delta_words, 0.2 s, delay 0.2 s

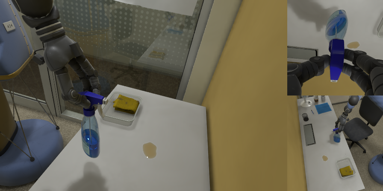R -122 307 418, 42 90 -6, 18 -2 98, 16, tips 0 -18 176, 15 21 178, -15 20 178. Camera 627, 7 55 83, 99 -13 0

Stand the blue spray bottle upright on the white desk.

R left 17 down 30 near 70 cw 8 close 15t500528486i500477491m500477491
